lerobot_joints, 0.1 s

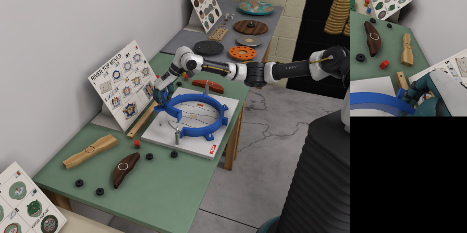R joints 33 53 72 53 -73 -9, 515 -604 152, 1 1 -100, 99 -10 0, 10, tips 16 34 124, 23 58 126, 7 59 125, -10 43 55, -22 42 50. Torso joints 371. Base. Camera 994 451 970, -36 -70 -61, -89 46 -1
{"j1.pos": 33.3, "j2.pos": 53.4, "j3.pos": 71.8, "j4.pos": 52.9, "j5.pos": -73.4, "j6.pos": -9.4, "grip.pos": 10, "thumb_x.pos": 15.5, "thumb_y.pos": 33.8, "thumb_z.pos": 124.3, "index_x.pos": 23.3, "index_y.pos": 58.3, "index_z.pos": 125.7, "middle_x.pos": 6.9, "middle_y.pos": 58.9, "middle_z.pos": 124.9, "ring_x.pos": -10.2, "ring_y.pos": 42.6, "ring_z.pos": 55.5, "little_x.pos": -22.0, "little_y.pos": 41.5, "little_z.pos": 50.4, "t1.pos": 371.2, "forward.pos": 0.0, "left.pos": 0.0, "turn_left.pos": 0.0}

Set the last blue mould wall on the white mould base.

{"j1.pos": 30.9, "j2.pos": 51.6, "j3.pos": 69.6, "j4.pos": 52.2, "j5.pos": -69.3, "j6.pos": -10.7, "grip.pos": 0, "thumb_x.pos": 19.1, "thumb_y.pos": 56.1, "thumb_z.pos": 116.1, "index_x.pos": 20.9, "index_y.pos": 44.3, "index_z.pos": 120.5, "middle_x.pos": 5.9, "middle_y.pos": 50.4, "middle_z.pos": 120.9, "ring_x.pos": -10.6, "ring_y.pos": 42.0, "ring_z.pos": 55.7, "little_x.pos": -21.5, "little_y.pos": 41.5, "little_z.pos": 50.4, "t1.pos": 371.2, "forward.pos": 0.0, "left.pos": 0.0, "turn_left.pos": 0.0}
